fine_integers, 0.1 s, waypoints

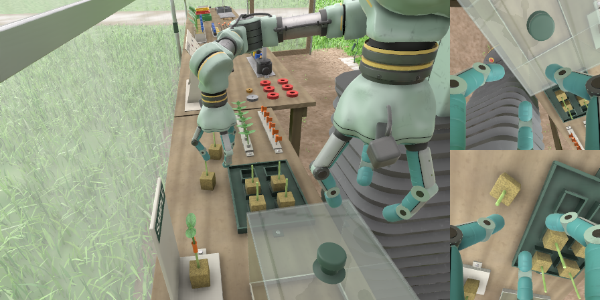R 513 -44 114, 0 0 -100, -98 18 0, 53, tips 0 -35 146, 30 17 146, -30 17 146. L 347 334 289, 0 0 -100, 100 1 0, 54, tips 0 35 147, 30 -18 147, -31 -17 147. Base. Camera 520 596 539, -3 -84 -54, -99 8 -7
51268,-4385,11448,-20115,24131,40,5347,0,-3478,14593,3041,1739,14634,-2972,1734,14612,34678,33419,28892,-22083,-22343,-9,5388,0,3473,14681,3010,-1765,14691,-3076,-1712,14700,0,0,0

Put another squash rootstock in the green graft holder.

55138,-6396,12231,-18385,25431,-52,5294,0,-3403,14585,3054,1757,14632,-2978,1748,14607,34635,33539,28805,-22138,-22246,16,5435,0,3491,14687,2996,-1769,14697,-3159,-1779,14644,32,18,-2
